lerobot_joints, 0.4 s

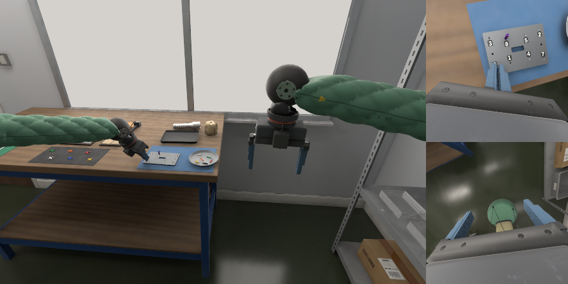R joints 96 36 -81 118 -81 99 -98, 639 -49 230, 0 0 -100, 0 -100 0, 110. L joints 106 60 -122 91 91 -41 11, 905 475 31, 47 -17 -87, -34 -94 0, 4. Torso joints 615. Camera 153 20 550, 87 17 -47, 19 -98 0
{"right_j1.pos": 95.6, "right_j2.pos": 36.5, "right_j3.pos": -81.2, "right_j4.pos": 117.5, "right_j5.pos": -80.7, "right_j6.pos": 98.6, "right_j7.pos": -98.0, "right_grip.pos": 100, "left_j1.pos": 105.8, "left_j2.pos": 60.2, "left_j3.pos": -122.3, "left_j4.pos": 91.4, "left_j5.pos": 91.1, "left_j6.pos": -41.4, "left_j7.pos": 11.4, "left_grip.pos": 4, "t1.pos": 615.2}

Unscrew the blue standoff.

{"right_j1.pos": 95.5, "right_j2.pos": 36.5, "right_j3.pos": -81.3, "right_j4.pos": 117.5, "right_j5.pos": -80.8, "right_j6.pos": 98.5, "right_j7.pos": -97.9, "right_grip.pos": 100, "left_j1.pos": 103.4, "left_j2.pos": 58.2, "left_j3.pos": -118.9, "left_j4.pos": 94.9, "left_j5.pos": 68.7, "left_j6.pos": -53.2, "left_j7.pos": 58.2, "left_grip.pos": 0, "t1.pos": 616.6}
